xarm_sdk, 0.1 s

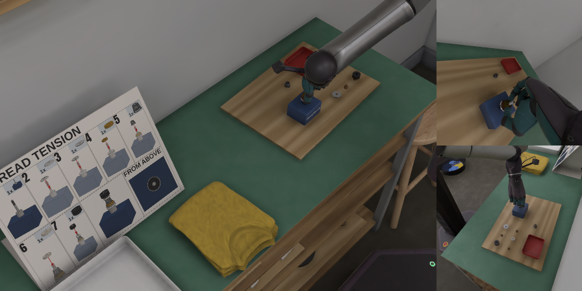R 547 17 80, 0 0 -100, 57 -82 0, 6, tips 18 31 107, 18 61 109, 7 44 69, -10 41 61, -21 40 55. Base. Camera -57 991 1186, 45 -46 -76, -72 -69 0
arm.set_servo_cartesian([546.7, 16.5, 80.0, -180.0, -0.1, 34.6])
arm.set_gripper_position(57)
arm.move_thumb(17.5, 30.7, 107.0)
arm.move_index(18.0, 60.6, 108.6)
arm.move_middle(6.6, 43.5, 69.0)
arm.move_ring(-9.7, 40.5, 61.1)
arm.move_little(-20.8, 39.6, 55.3)
base.move(0.0, 0.0, 0.0)

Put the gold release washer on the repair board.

arm.set_servo_cartesian([546.9, 16.0, 98.4, -180.0, -0.1, 34.6])
arm.set_gripper_position(0)
arm.move_thumb(18.7, 36.5, 103.7)
arm.move_index(19.9, 51.7, 104.4)
arm.move_middle(6.6, 43.5, 66.0)
arm.move_ring(-9.7, 40.5, 58.1)
arm.move_little(-20.8, 39.6, 53.3)
base.move(0.1, 0.1, 0.0)
